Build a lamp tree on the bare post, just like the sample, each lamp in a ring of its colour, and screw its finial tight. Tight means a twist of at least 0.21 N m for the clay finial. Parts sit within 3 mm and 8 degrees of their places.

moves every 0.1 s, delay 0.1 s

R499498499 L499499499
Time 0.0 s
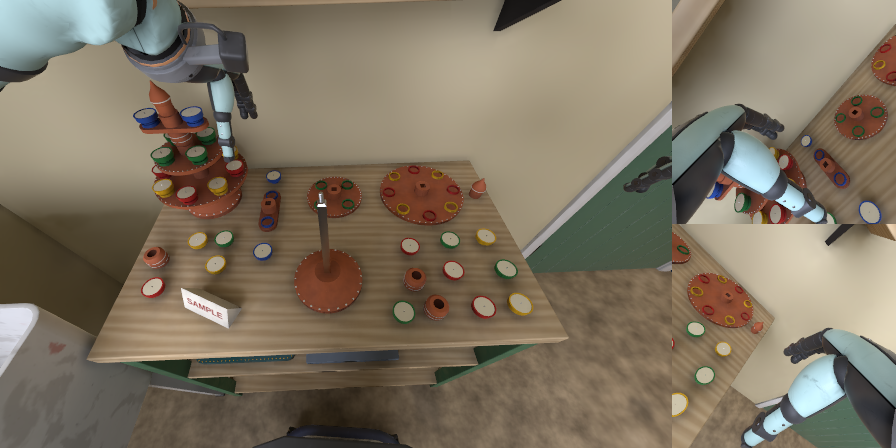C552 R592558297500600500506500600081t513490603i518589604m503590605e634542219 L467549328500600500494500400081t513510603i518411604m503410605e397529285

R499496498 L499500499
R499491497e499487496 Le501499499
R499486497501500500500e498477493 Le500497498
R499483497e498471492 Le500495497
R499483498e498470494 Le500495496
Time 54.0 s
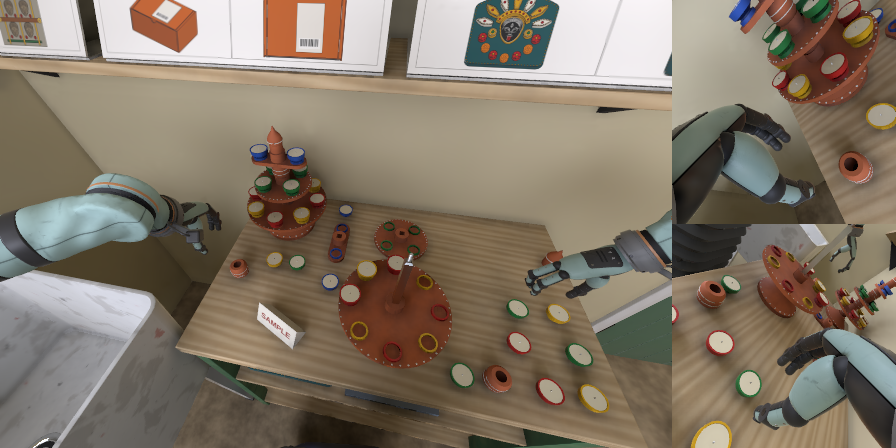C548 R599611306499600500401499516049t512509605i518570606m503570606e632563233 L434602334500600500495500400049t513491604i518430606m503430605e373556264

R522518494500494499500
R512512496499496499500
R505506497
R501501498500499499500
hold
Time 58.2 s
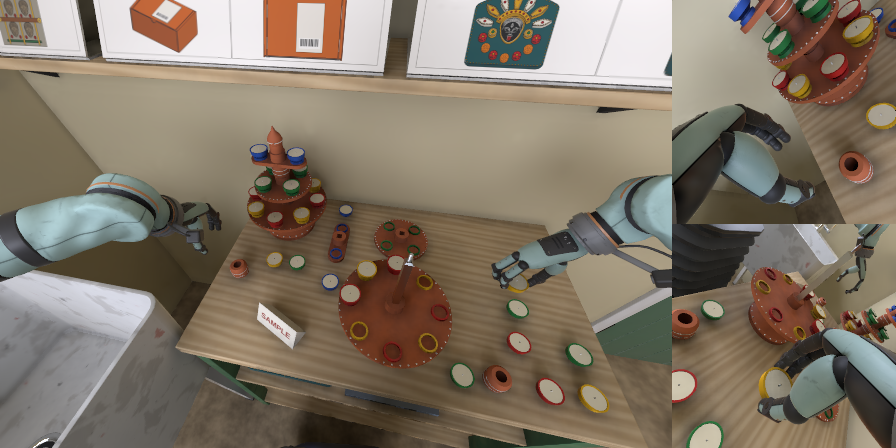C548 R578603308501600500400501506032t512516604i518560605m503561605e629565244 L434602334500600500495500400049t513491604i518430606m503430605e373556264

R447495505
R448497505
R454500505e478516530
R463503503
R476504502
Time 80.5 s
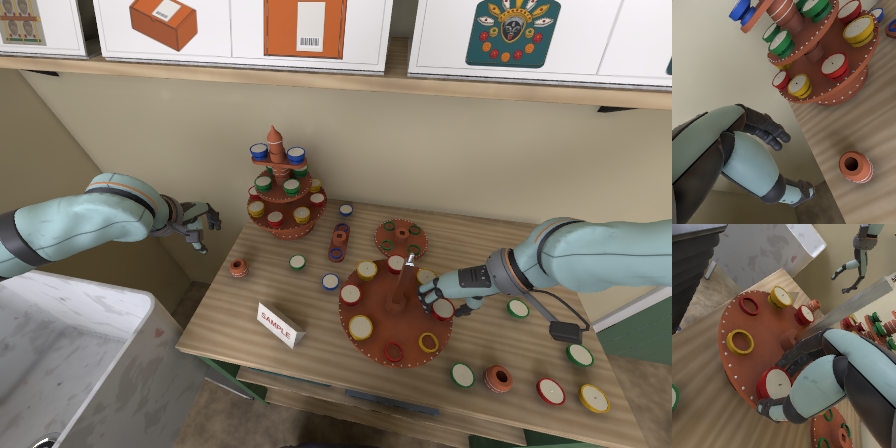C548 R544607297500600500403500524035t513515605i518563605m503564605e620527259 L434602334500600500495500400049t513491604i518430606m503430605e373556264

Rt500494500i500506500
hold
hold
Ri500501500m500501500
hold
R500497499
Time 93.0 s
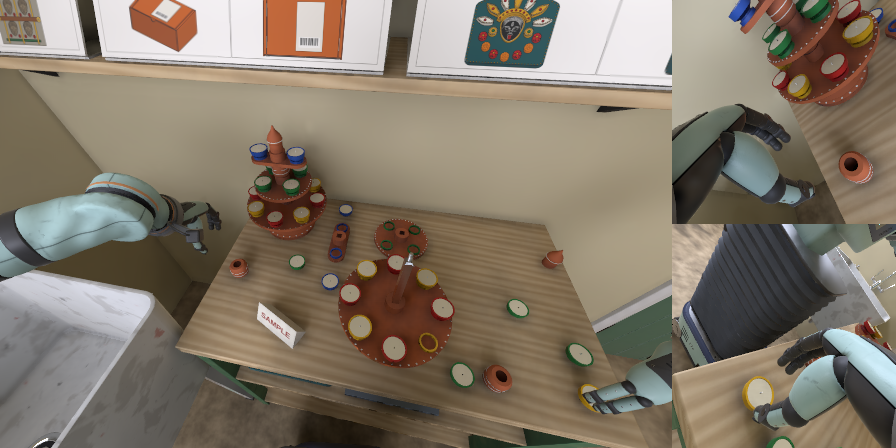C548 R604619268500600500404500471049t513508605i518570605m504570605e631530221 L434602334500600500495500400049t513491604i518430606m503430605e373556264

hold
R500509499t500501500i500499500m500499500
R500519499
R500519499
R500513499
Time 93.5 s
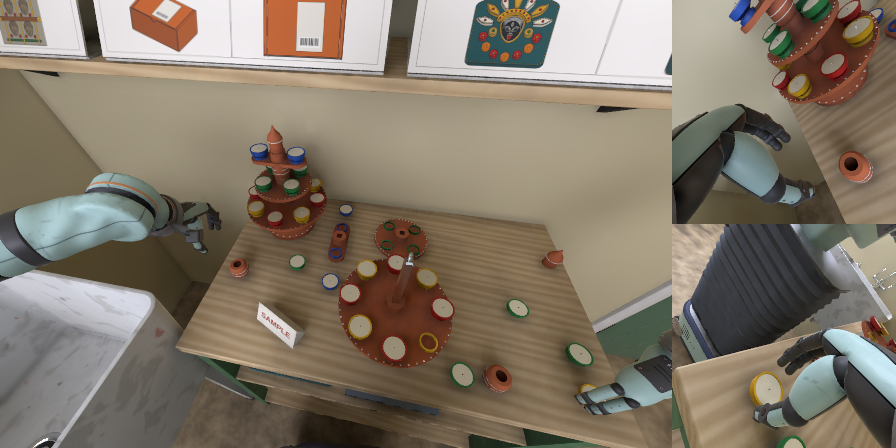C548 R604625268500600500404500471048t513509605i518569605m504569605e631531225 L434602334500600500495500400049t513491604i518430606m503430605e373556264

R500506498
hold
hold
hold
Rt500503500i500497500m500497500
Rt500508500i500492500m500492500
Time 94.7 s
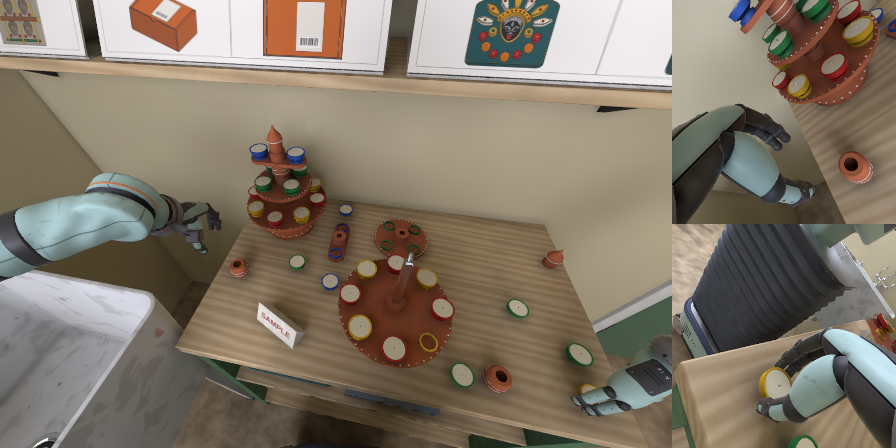C548 R604628268500600500404500471034t513516605i518562605m504562605e631532227 L434602334500600500495500400049t513491604i518430606m503430605e373556264

Rt500509498i500497499m500499499
Rt501513497i500494499m500498499
R499497500m500496499
R496489500i499492499m500495499
R492479501
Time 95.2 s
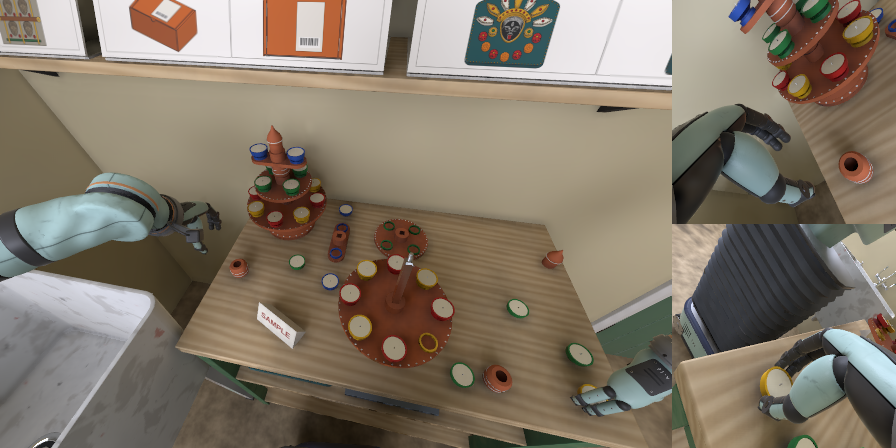C548 R604628268500600500404500471032t513518604i518562605m504563605e631532227 L434602334500600500495500400049t513491604i518430606m503430605e373556264

R482470503t500510498
R473464506
R465465508
R460469509
R456474510
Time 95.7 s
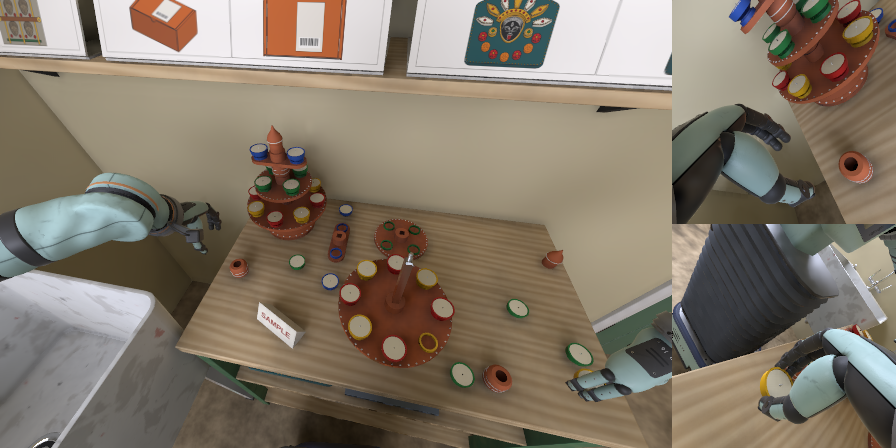C548 R592612271501600500404501471031t513518604i518561605m504563605e631529222 L434602334500600500495500400049t513491604i518430606m503430605e373556264

R453479511
R450483511
R449487511
R449491511e492501544
R449494511
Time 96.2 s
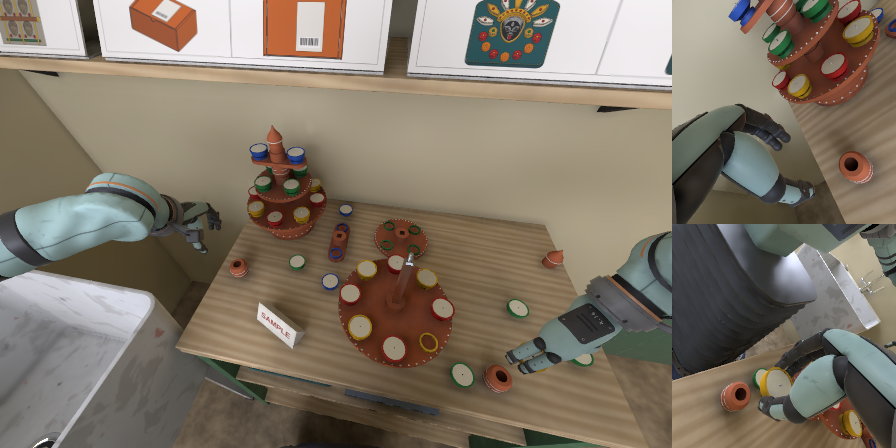C548 R566602277501600500404501471031t513518604i518561605m503563605e630530235 L434602334500600500495500400049t513491604i518430606m503430605e373556264

R449496512
R450499511
R458502509
R469504506
R483505503
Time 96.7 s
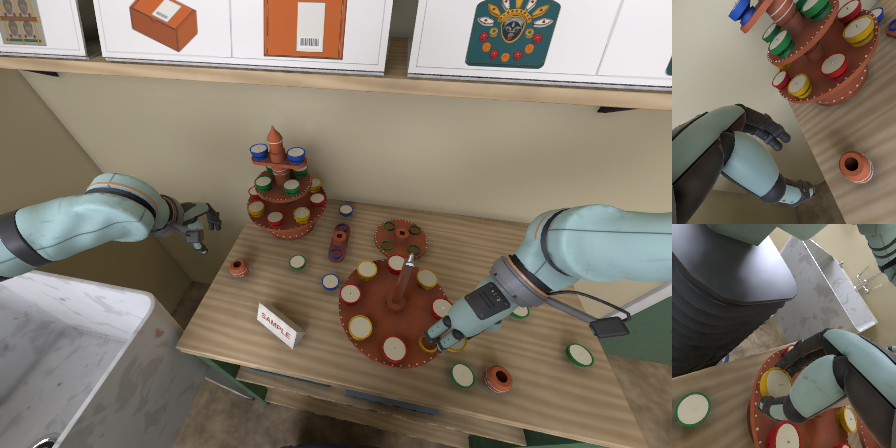C548 R540601283501600499404501471031t513518604i518561605m503563605e621531260 L434602334500600500495500400049t513491604i518430606m503430605e374556264

R493504500
hold
R500500499
hold
hold
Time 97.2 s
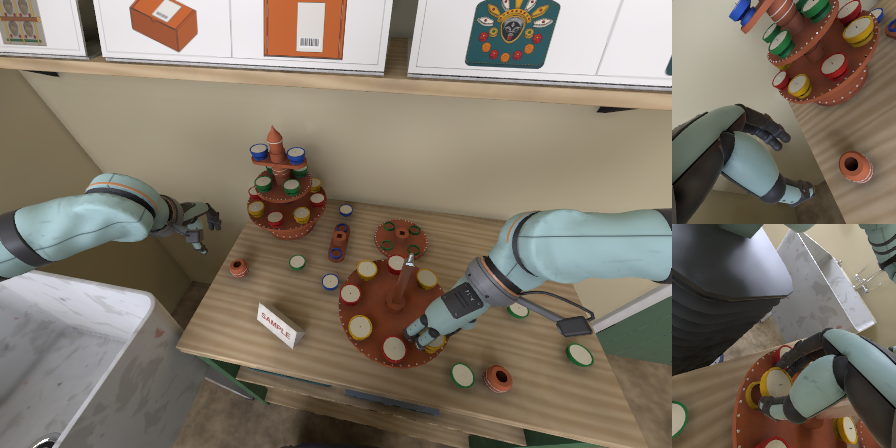C548 R535603284500600500404500471031t513518604i518561605m503563605e618532265 L434602334500600500495500400049t513491604i518430606m503430605e373556264

R501502499e497499503
R503506499
R502506499
R501505499
R500505498
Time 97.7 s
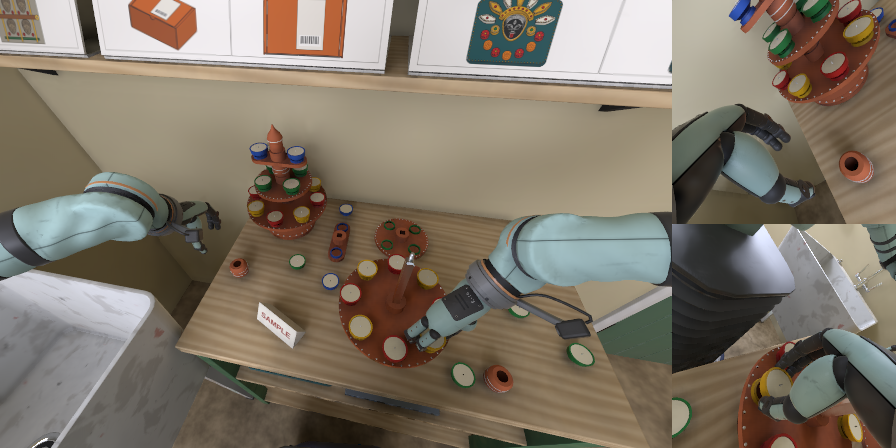C548 R536605284500600500404500471031t513518604i518561605m503563605e618532265 L434602334500600500495500400049t513491604i518430606m503430605e373556263

R500504498
R500501499
hold
hold
hold
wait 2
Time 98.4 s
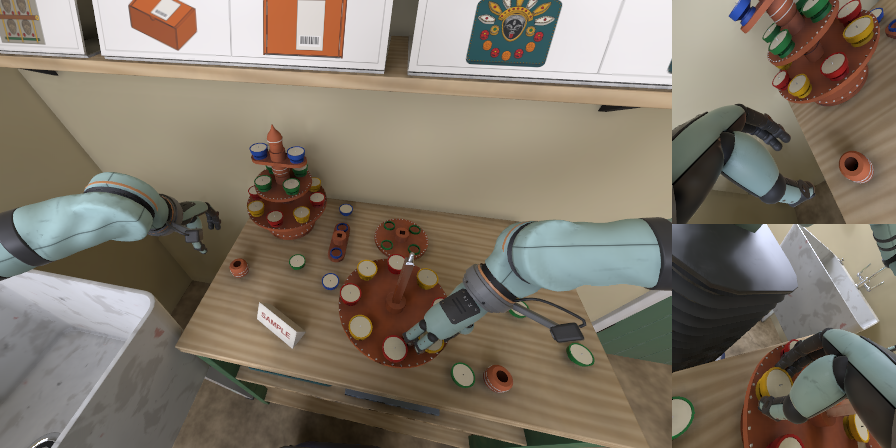C548 R536607284500600500404500471031t513518604i518561605m503563605e618533266 L434602334500600500495500400049t513491604i518430606m503430605e373556264

R501499499
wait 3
Rt500505499i500496499m500498499
Rt500501500i500499500m500499500
Rt500499500i500501500m500501500
Rt500499500i500502500m500502500
Rt500498500i500503500m500503500
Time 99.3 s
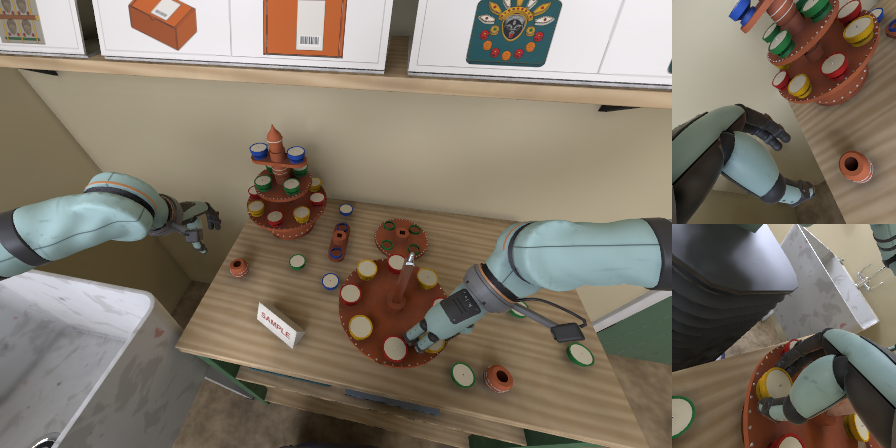C548 R536607284500600500404500471034t513516604i518562605m503563605e618533266 L434602334500600500495500400049t513491604i518430606m503430605e373556264

Rt500498500i500503500m500503500
Rt500493500i500507500m500506500
hold
Rm500503500
hold
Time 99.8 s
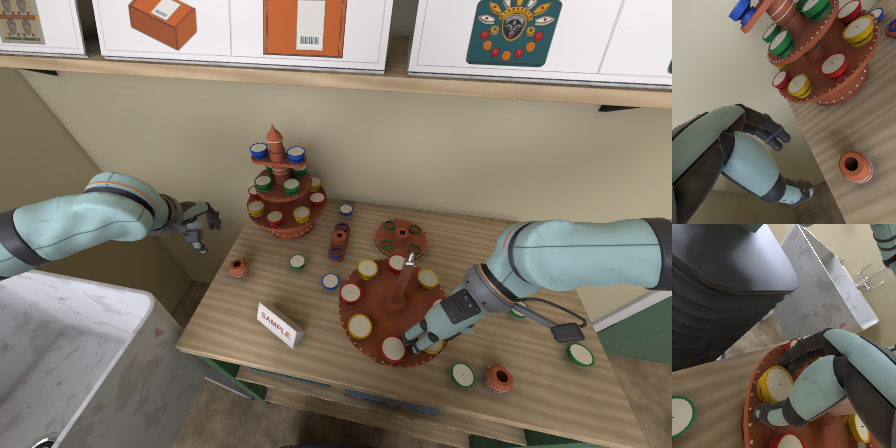C548 R536607284500600500404500471047t513510604i518569605m503569605e618533266 L434602334500600500495500400049t513491604i518430606m503430605e373556264

Rm500501500
hold
R501494500500502500500
R502484501500507501500m500501500
R506480503500510501500
R512485505500510501500
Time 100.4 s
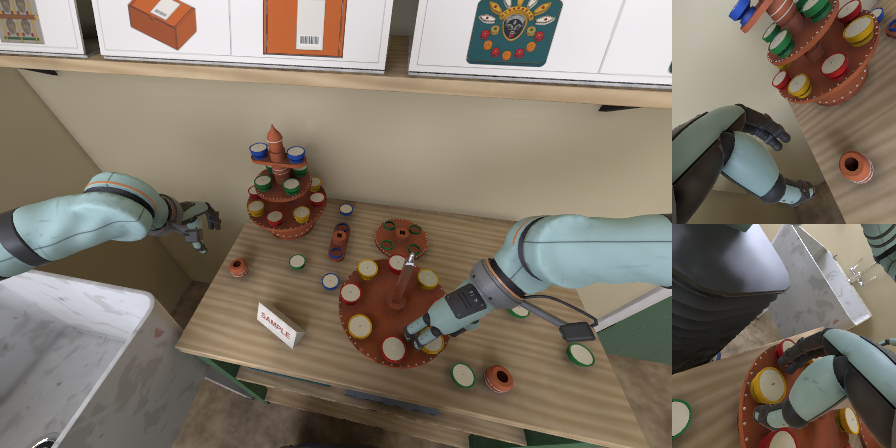C548 R537603285499600500402499478049t513509604i518570605m503570605e619532263 L434602333500600500495500400049t513491604i518430606m503430605e374556263

R523491508500511501500
R537497512500512500500
R547502514500512500500
R550507514500512499500
R549512515500512499500
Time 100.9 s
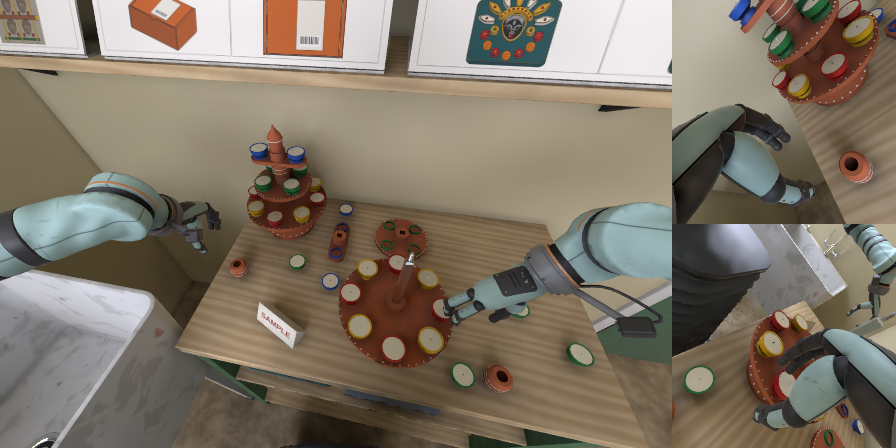C548 R555601291498600500400498500049t513509604i518570605m503571605e627530248 L434602334500600500495500400049t513491604i518430606m503430605e373556264

R547517517500513499500
R545521518500514499500e502503494
R543523519500514499500
R540522518500513498500
R536520515500512498500
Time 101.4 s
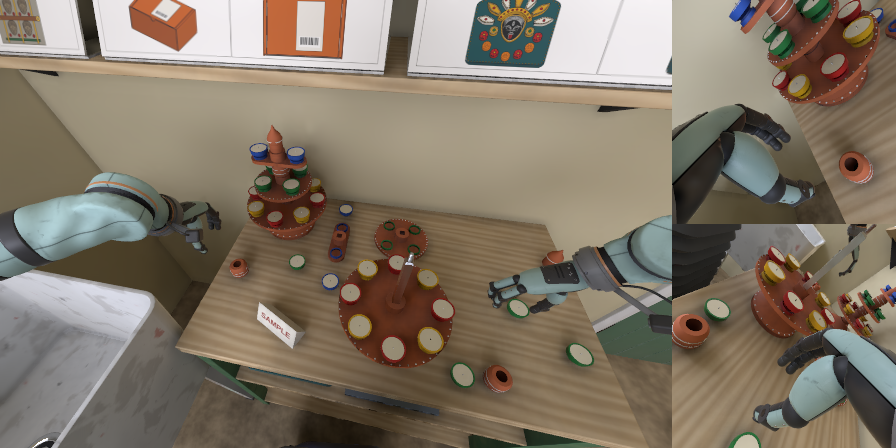C548 R580612301499600500403499525049t513509604i518570605m503571605e629532240 L434602334500600500495500400049t513491604i518430606m503430605e373556264

R527515511500510499500
R515510506500508499500
R507506503501505499500
R502501501501502499500
hold
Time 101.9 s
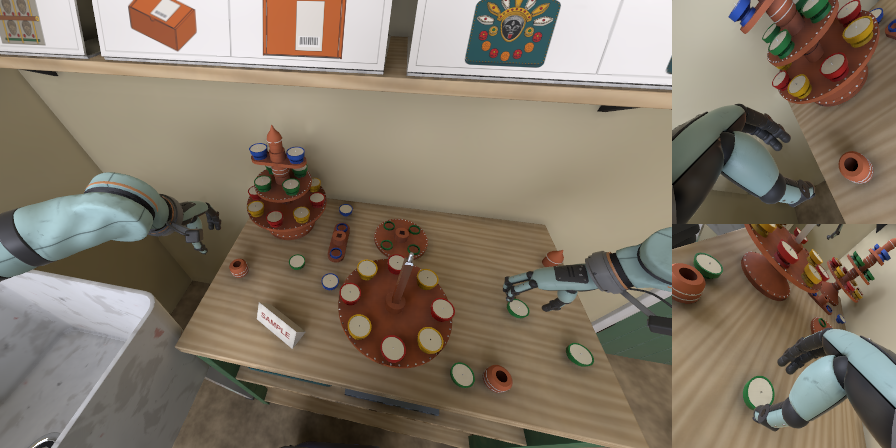C548 R591619306500600500408500539049t513509604i518570605m503571605e630535241 L434602334500600500495500400049t513491604i518430606m503430605e373556264

hold
hold
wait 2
R498498499
hold
hold
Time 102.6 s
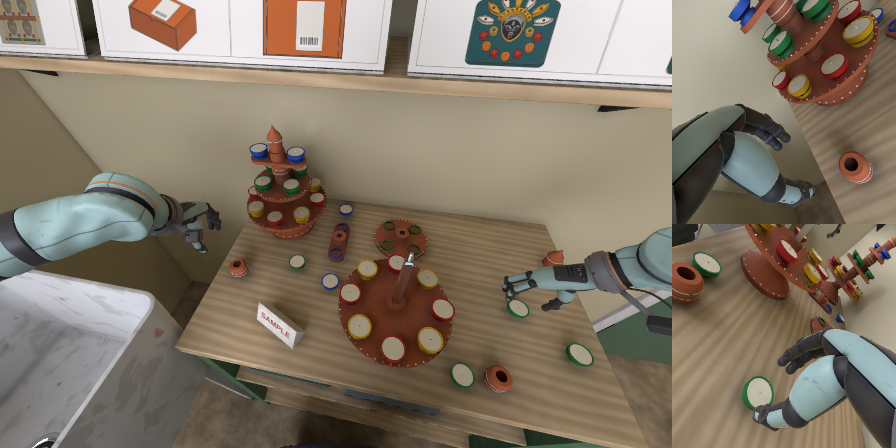C548 R590619306500600500408500539049t513509604i518570605m503571605e630535241 L434602334500600500495500400049t513491604i518430606m503430605e373556264

hold
L501489498500503496500i500499500m500499500
L503482498499505491500
L506488498498507487500
L507500497498509485500
L507510497497509484500
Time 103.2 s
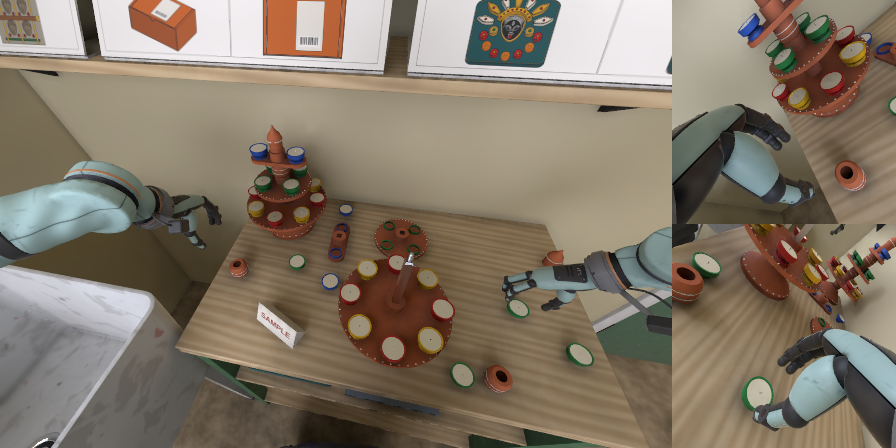C548 R590619306500600500408500539049t513509604i518570605m503571605e630535241 L436598333512599498488500401049t513491604i518429606m503429605e372553261

L506518498497509484500
L506529499497508484500
L506536499497507486500
L504533498498505490500
L502525498499503494500
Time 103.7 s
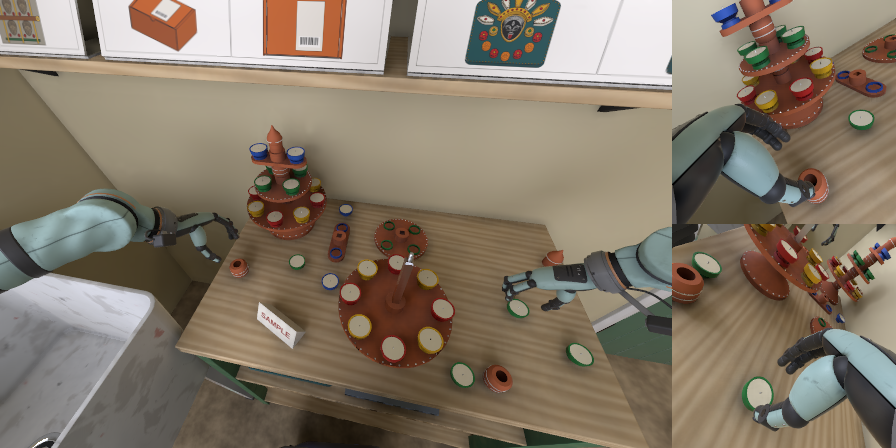C548 R590619306500600500408500539049t513509604i518570605m503571605e630535241 L440608332537592489473500404049t513491604i518429606m503429605e371562257

L501513498
hold
L500499499500500500500
R500499499 L500498499
hold
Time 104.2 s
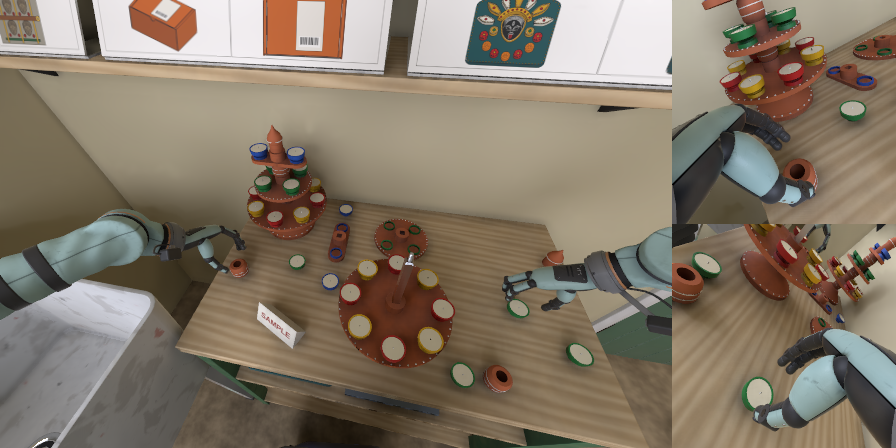C548 R590619306500600500408500539049t513509604i518570605m503571605e630535241 L441618332543589486469500405049t513491604i518429606m503429605e372568257

hold
hold
L500512499t500497500i500501500m500501500
L500525499499501500500t500493500i500504500m500502500
L500523500t500498500i500501500m500501500
L500514500t500502500
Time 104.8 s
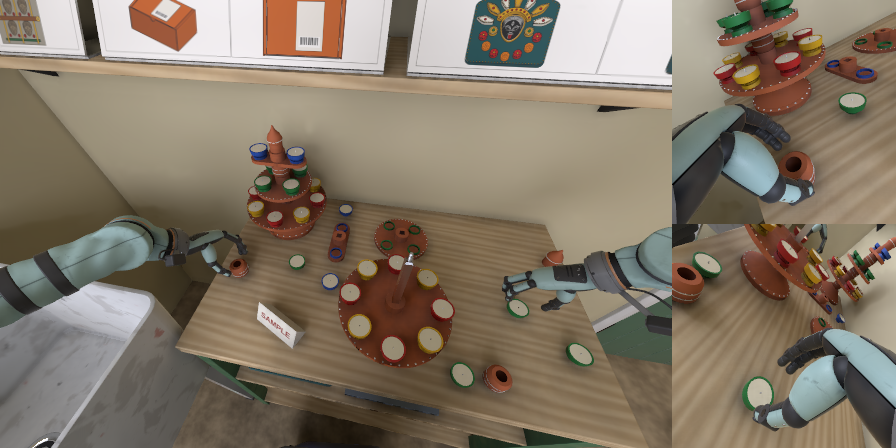C548 R590619306500600500408500539049t513509604i518570605m503571605e630535241 L441623332543589485468500405046t513489604i518431606m503430605e373571257

L500506499t500503500i500499500
L500501498
hold
hold
Lt500497500i500503500m500503500
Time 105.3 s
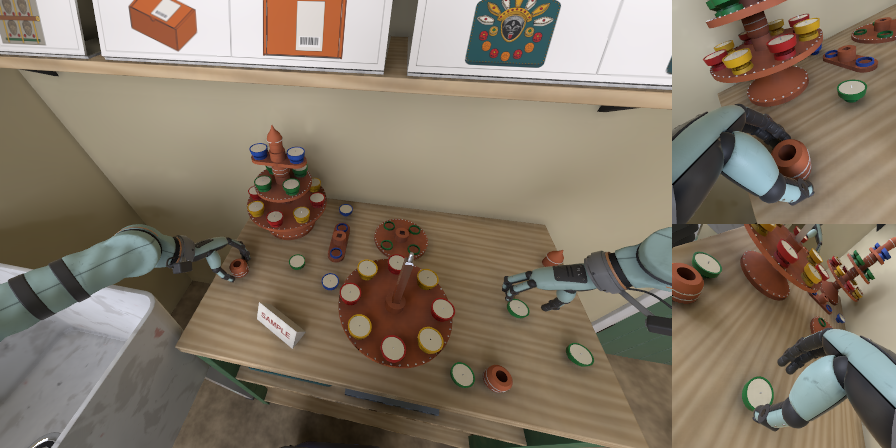C548 R590619306500600500408500539049t513509604i518570605m503571605e630535241 L441628332543589485468499405047t513490604i518431606m503431605e374574257

Lt500491500i500508500m500508500
Lt500498500i500501500m500501500
Lt500494499i500504499m500502499
Lt500497500i500505500m500504500
Lt500496500i500505500
Lt500502500i500499500
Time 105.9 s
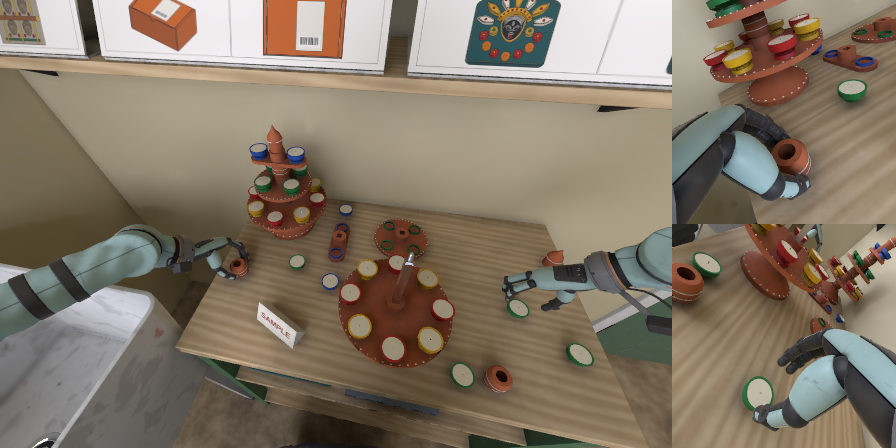C548 R590619306500600500408500539049t513509604i518570605m503571605e630535241 L441628332543589485468499405035t513484604i518437605m503436605e374574257

Lt500497500i500502500m501500500
Lt501491499i500506499m500501499
Lt501489498i499507499
L500497499m500502499
L502488499t500490498i499507498m500504499
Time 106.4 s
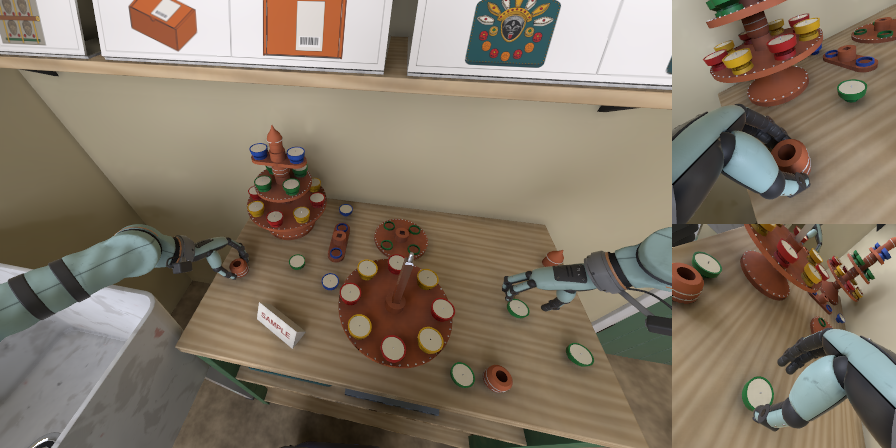C548 R590619306500600500408500539049t513509604i518570605m503571605e630535241 L441628332543589485468499405032t513483604i518438606m503437605e374574257

L506476497
L512464495i500507499
L516455493t501490498i500507499
L521451491500501500500t501489498i500508499
L524451490t501487497i500509498m501505499
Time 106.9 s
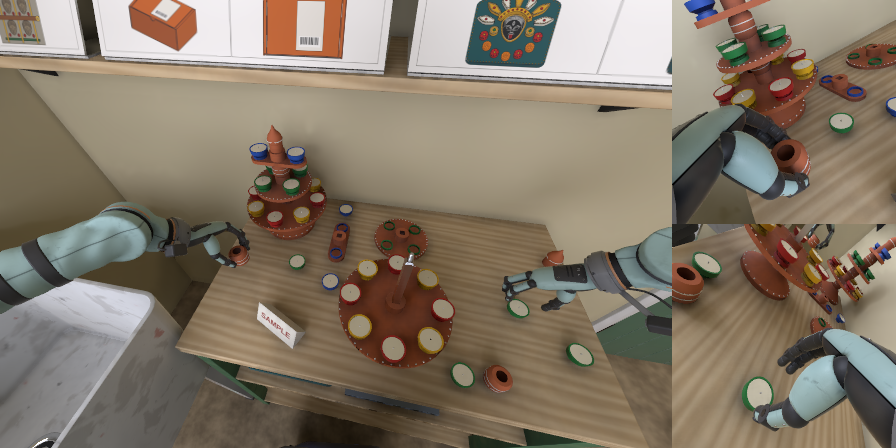C548 R590619306500600500408500539049t513509604i518570605m503571605e630535241 L446613330543589485468500405032t512482604i518438605m503438605e372566258

L527453489500501499500i500510498
L530456488
L533458487500501500500t502487497i499509498m500505499
L536460486500502500500
L539464485
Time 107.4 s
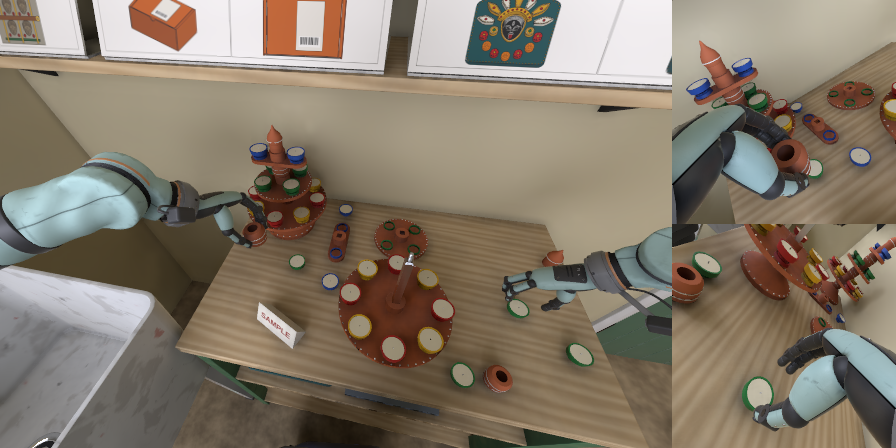C548 R590619306500600500408500539049t513509604i518570605m503571605e630535241 L464587324542589485467500406031t512482604i518439605m504438605e375556266

L541468484500502499500
L543472483
L545475482
L547479481500502500500
L548482481
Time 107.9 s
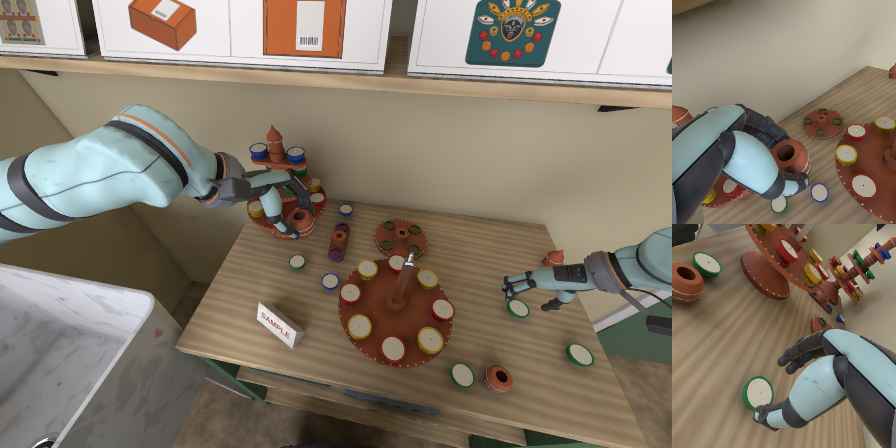C548 R590619306500600500408500539049t513509604i518570605m503571605e630535241 L488571315542589484464500407031t513482604i518439605m503438605e388551283

L549485481501502499500
L549487480
L547489480500501499500e549491523
L544490482e548492518
L534494486500501499500
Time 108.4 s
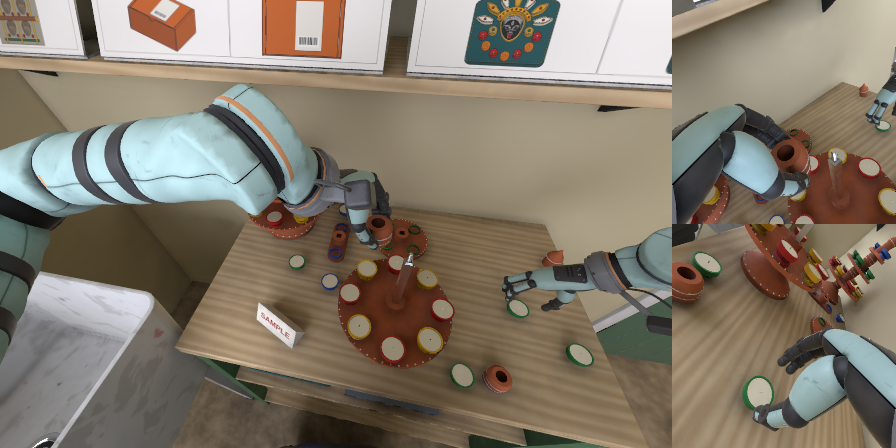C548 R590619306500600500408500539049t513509604i518570605m503571605e630535241 L515565305541589483462500408031t513482604i518439605m503438605e413544299

L522498490
L510500495500501499500
L502501498
hold
hold
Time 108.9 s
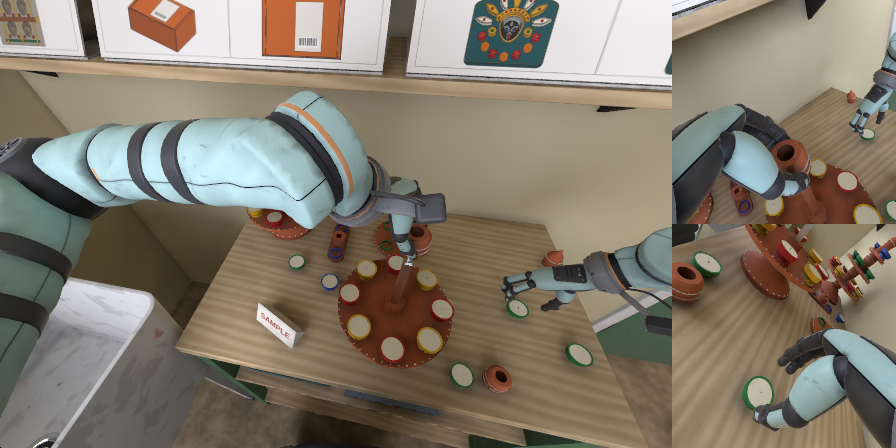C548 R590619306500600500408500539049t513509604i518570605m503571605e629535241 L524565301542589482460500408031t513482604i518439605m503438605e425543303

hold
L500505498502500502500
L500511498502500504500
L500512498
L499511499501500501500
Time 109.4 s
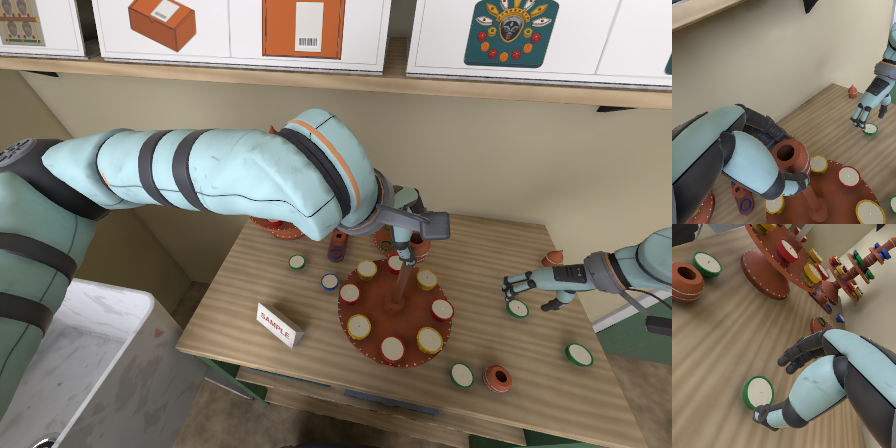C548 R590619306500600500408500539049t513509604i518570605m503571605e629535241 L524569301539591483460500408031t513482604i518439605m503438605e426543303

L498510499
L498509499
L499509499
L499510498
L499518499
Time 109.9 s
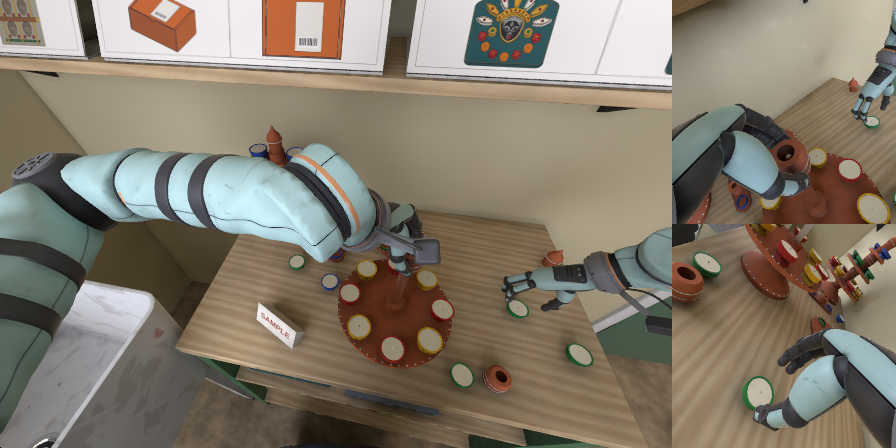C548 R590619306500600500408500539049t513509604i518570605m503571605e629535241 L524575301538591484460501408031t513482604i518439605m503438605e426547303

L499529499
L499538499
L499541499
L499536498
L498528499
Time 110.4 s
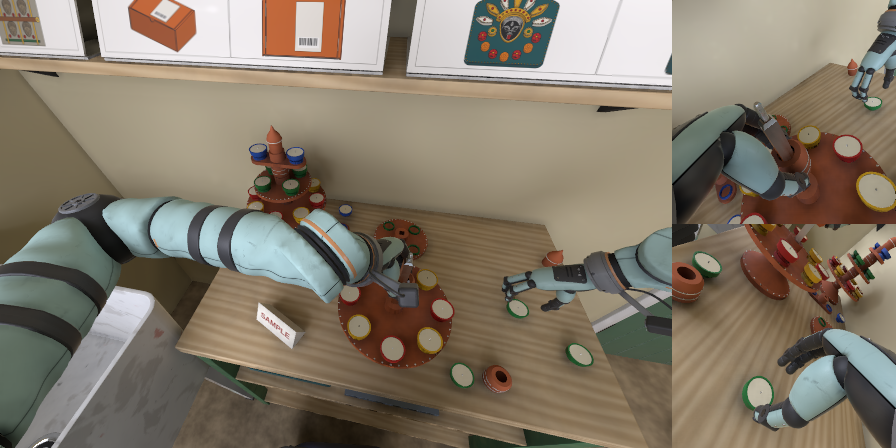C548 R590619306500600500408500539049t513509604i518570605m503571605e630535241 L524594301538591484460500408031t513482604i518439605m503438605e425561302

L499520499
L499512499
L499506499
hold
L499499499
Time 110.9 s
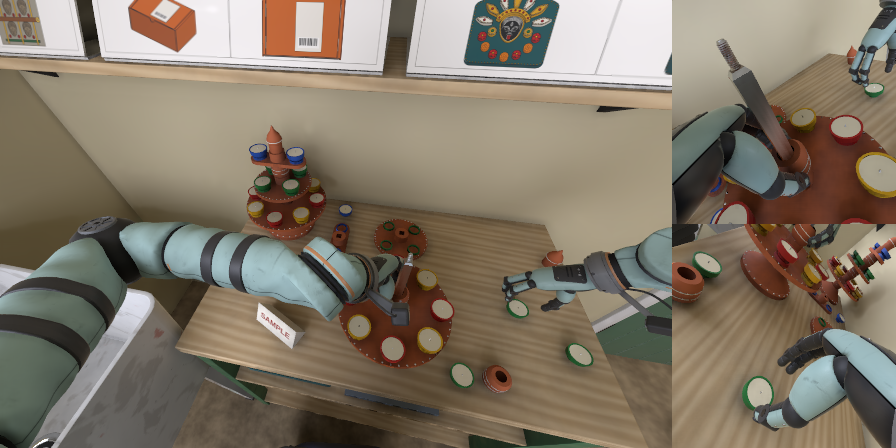C548 R590619306500600500408500539049t513509604i518570605m503571605e630535241 L524603301538591484460501408031t513482604i518439605m503438605e424570300

hold
Lt500490498i500507499m500503499
Lt500497500i500502500m500501500
Lt500501500i500499500m500499500
Lt500501500i500499500m500499500
Lt500502500i500498500m500498500
Lt500502500i500498500m500497500
Lt500506500i500494500m500494500
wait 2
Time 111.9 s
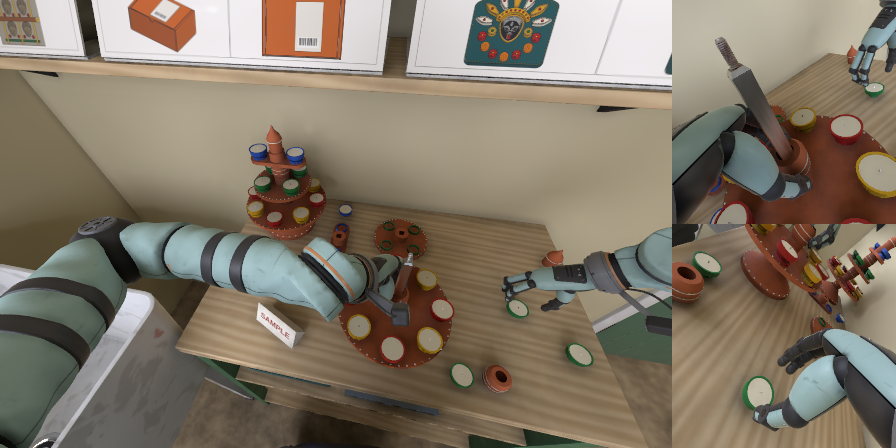C548 R590619306500600500408500539049t513509604i518570605m503571605e629535241 L524603301538591484460501408037t513485604i518436605m503435605e424570300

hold
L497498500i499499500
L489493505500500501500
L481489512500500502500
L476491522500501503500
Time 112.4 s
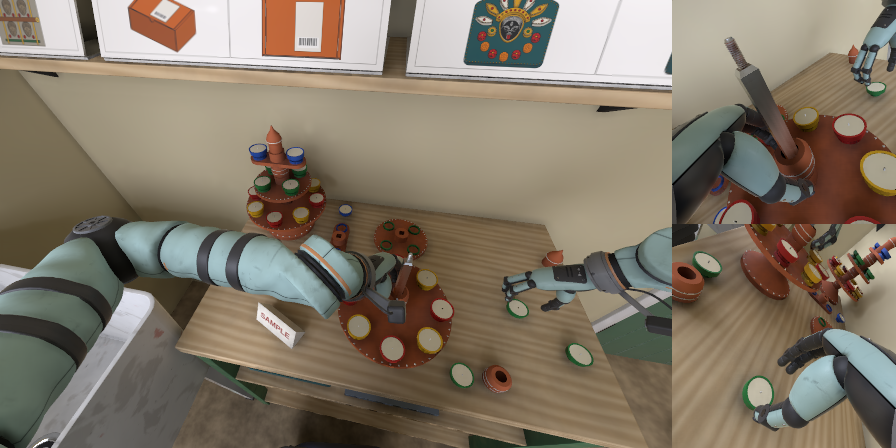C548 R590619306500600500408500539049t513509604i518570605m503571605e629535241 L523602302538591484460500408047t513490604i518431605m503431605e422568300

L476496530501501503500
L487499533
L502499533500500501500
L518500536
L528503539
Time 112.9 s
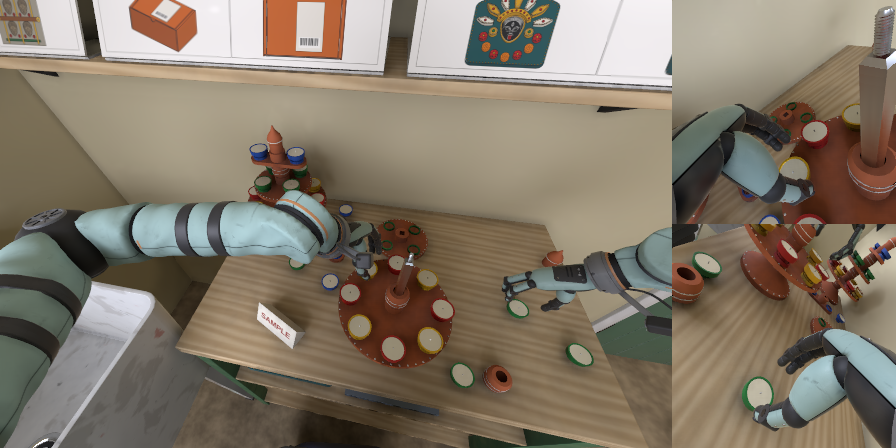C548 R590619306500600500408500539049t513509604i518570605m503571605e630535241 L515600318534593484459499409047t513490604i517431605m503431605e416564299

L529508541
L527513542501499498500
L524519541500499497500
L522524539500499497500
L521525534500499496500
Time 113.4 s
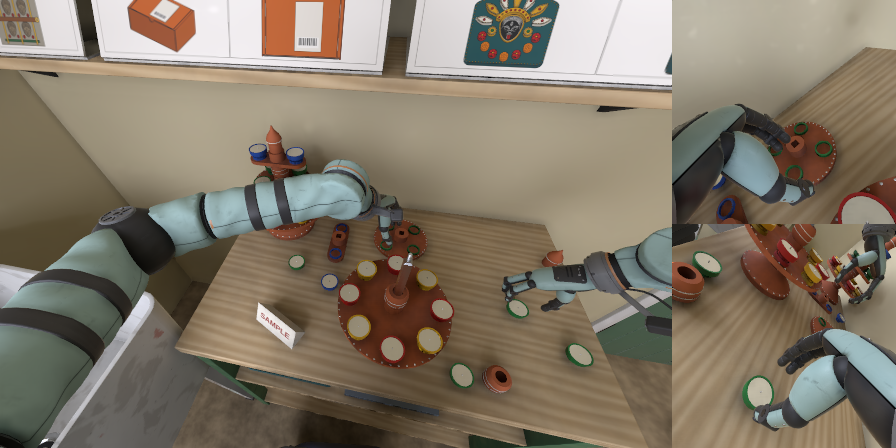C548 R590619306500600500408500539049t513509604i518570605m503571605e629535241 L530607342535592482459498409047t513490604i517431605m503431605e434568302

L520523528500499496500
L514518518501499496500
L507512509501499496500
L502506503
hold
